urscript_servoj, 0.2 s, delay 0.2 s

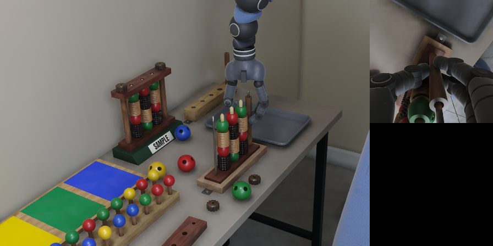R joints 129 34 -125 125 -63 21 -38, 619 -162 127, -2 0 -100, -84 -54 2, 4, tips 0 -13 176, 15 12 178, -15 16 177. Torso joints 519. Base. Camera -247 945 840, 63 -62 -46, -73 -68 -7
servoj([2.2511, 0.6012, -2.1830, 2.1785, -1.1057, 0.3633, -0.6562])
rq_move(248)
set_thumb([0.000, -0.013, 0.176])
set_index([0.015, 0.012, 0.178])
set_middle([-0.015, 0.016, 0.177])
set_torso([0.519])
set_base([0.000, 0.000, 0.0000])

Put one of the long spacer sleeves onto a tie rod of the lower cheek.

servoj([2.2366, 0.6022, -2.1858, 2.1804, -1.1004, 0.3439, -0.6557])
rq_move(255)
set_thumb([0.000, -0.010, 0.175])
set_index([0.015, 0.011, 0.178])
set_middle([-0.015, 0.013, 0.176])
set_base([0.000, 0.000, -0.0001])
